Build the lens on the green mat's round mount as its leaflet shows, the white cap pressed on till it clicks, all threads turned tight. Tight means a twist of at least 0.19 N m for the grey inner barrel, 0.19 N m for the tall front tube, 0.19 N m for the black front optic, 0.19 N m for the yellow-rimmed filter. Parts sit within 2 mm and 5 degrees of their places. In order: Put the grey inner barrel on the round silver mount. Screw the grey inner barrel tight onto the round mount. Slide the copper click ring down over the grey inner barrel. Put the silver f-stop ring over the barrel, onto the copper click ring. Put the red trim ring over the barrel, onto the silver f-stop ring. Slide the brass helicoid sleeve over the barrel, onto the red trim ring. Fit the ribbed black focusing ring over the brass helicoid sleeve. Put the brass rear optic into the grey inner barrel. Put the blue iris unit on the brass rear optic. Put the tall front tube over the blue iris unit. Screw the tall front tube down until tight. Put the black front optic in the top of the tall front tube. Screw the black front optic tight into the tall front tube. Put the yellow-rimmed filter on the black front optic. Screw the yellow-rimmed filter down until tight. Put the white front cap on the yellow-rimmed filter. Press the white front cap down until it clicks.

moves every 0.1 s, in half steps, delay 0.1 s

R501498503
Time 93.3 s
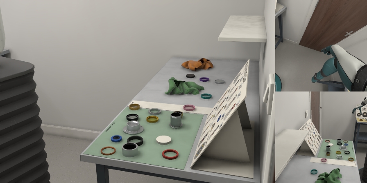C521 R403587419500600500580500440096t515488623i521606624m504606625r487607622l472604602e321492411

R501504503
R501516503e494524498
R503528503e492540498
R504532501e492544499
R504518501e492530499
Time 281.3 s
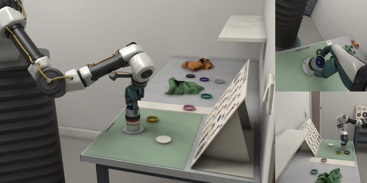C521 R492629546500600500472500596062t515508624i524585625m506585626r490541566l478539560e425592519

Rt500505500i500495500m500495500
hold
Ri500495500m500495500
Rt500504500i500495500m500495500
Rt500504500i500495500m500494500
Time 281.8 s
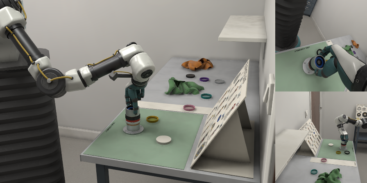C521 R493629546500600500472500596053t515512624i524580625m506580626r490541566l478539560e425592519

R497496501t500499500i500501500m500494500
Rt501505500i500498500m500497499r500500499
Rt501515498i499493499m500494498r500500497l501500498
Rt502524496i499488499m500490497
Rt502524496m500489497r500500497l501501497
R497496501500504500500t502524495i499487498m500487496r500500497
R497496501500528500500r500500497l501500498
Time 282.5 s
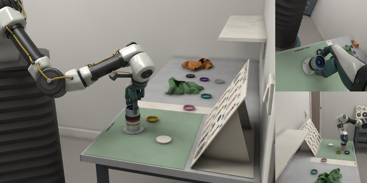C521 R493629546500600500472500596048t515515624i524579626m506577626r490541563l479539557e425592519

R497496501500556500500r500500497l500500498
R497496501498584499500m500488497r500500497l500500498
R497496501498600499500
R497496501500606500500r500501497l500501498
R497496501501604498500
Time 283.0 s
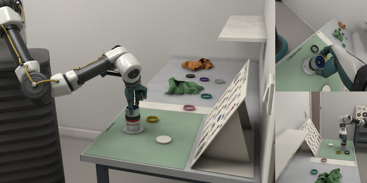C521 R493629545499600499528501596048t514515624i524578625m506577625r490540559l479540554e412594508

R497498503501604498500
R499496504501604498500r499501499l500501498
R499496504498604499500
R499496504498604499500
R499496504498608499500t505525495r500501499
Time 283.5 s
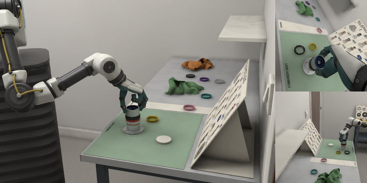C521 R492629545500600501594500534048t513515624i524578625m506577625r490542557l478542551e396604517

R501496504497610501500
R501498504497614501500
R501498504497618501500
R501496504497618501500
R501496504497604501500
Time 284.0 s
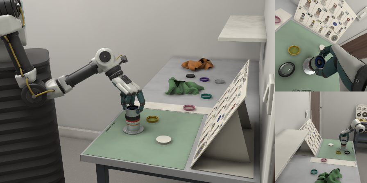C521 R492630545500600501579500439048t513514624i524577625m506577625r490543556l478542551e399611552

R501496504498586499500t509525495
R499496504500568500500
R499496504499552502500t516525496m499487497
R501494504499532502500
R504494506t520525496i497488498
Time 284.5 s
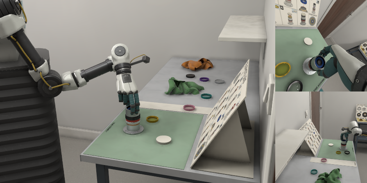C521 R492630545500600500521500402045t505516623i525577625m507576625r490543556l478542551e410606562

R504496506500506500500
Rt521525495
hold
Rt514521497i497490498m499490497
Rt505508500i499496500m500496499
Rt498499500i500501500m500501500
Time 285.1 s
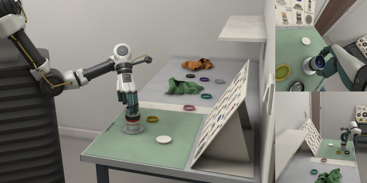C521 R492630545501600500516500401047t509515624i525577625m506577626r490543556l478542551e412605563

Rt499497500i500503500m500503500
Rt500496500i500505500m500504500
Rt505492500i500509500m500509500r500498503l500499501
Rt506494500i500506500r500498506l501498505
Rt506497501i499503500m500505500r500498506l500499504
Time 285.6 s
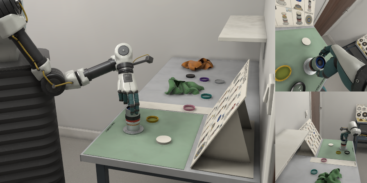C521 R493630546501600500514500401058t508510624i525583626m506582626r490542557l478542551e412605563

Rt504500501m500501500r500500503l501498504
Rr500500502l501498503
R497496501t502501500r500500502l501499503
R497490501500490500500r500500502
R497484501500478500500r500500502
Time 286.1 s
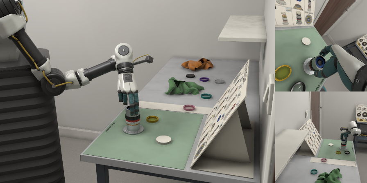C521 R492629546500600500515500401064t514507625i524586626m506587626r490540564l479538558e412605563

R497478501500464500500r500500502l500500501
R497472501500452500500l500500501
R497470510500444500500
R496474520501440498500
R495482528499436496500
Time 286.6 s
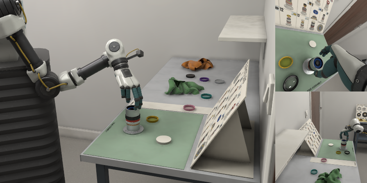C521 R492624547500600500552500415064t515507625i524586626m506587626r490540566l479539559e407608561

R495492530499436496500
R493498527499436496500
R496500526499436496500
R496502526499438496500
R496504526497438495500
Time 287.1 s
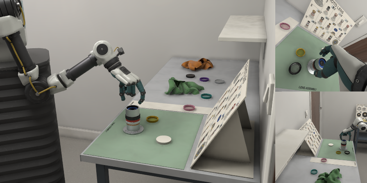C521 R492623554504600501591497458064t515507625i524586626m506587626r490540566l479539559e397611558

R495506528498436493500
R495506530498436493500
R494508532496436492500
R495512534496436492500
R493520542497440491500
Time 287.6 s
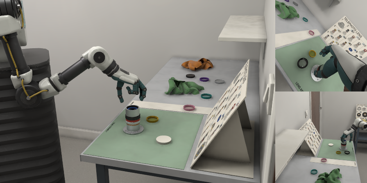C521 R491625561509600501598491515064t515507625i524586626m506587626r490540566l479539559e392612549

R493530548497446489500
R494540546497462491500
R495544534498480493500
R496528518
R498510506
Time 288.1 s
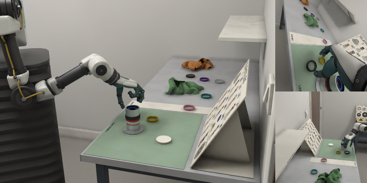C521 R490635571516599503586485548064t515507625i524586626m506587626r490540566l479539559e387613548

hold
hold
R504516501499500508500
R508536502496500518500t500506500i500497500m500497499
R508550502495500522500t500500499i500500499m500499500
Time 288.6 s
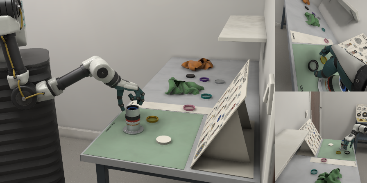C521 R490638571512599502587488548064t515508625i524586626m506587626r490540566l479539559e388613548

R505552504495500522500t500508500i500496500m500495499r500500499l500501499
R501542503498500514500t500498500i500501500m500501500r500500501l500500501
R499528502m500501500l500500501
R497512501r500500501
hold
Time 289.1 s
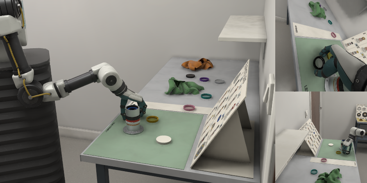C521 R491649571499600500588501548060t515510624i524585625m506585625r490540566l478539560e393612549

hold
hold
Rt500505500i500495500m500495500
hold
Rt500505500i500495500m500495500
Rt500504500i500495500m500495500
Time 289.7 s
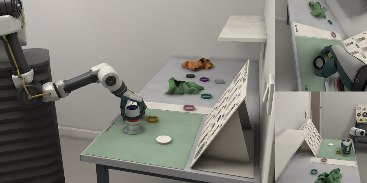C521 R491649571500600500588500548053t515513624i524581625m506581625r490540566l478539560e393612549

Rt500504500i500495500m500495500
Rt500499500i500495500m500495500
Rt500503500i500499500m500499500
Rt501510499i500498500m500497499r500500498l501500498
Rt501517497i499496499m500495498r500500497
Rt501517497i499494499m500493498r500500497l501500497
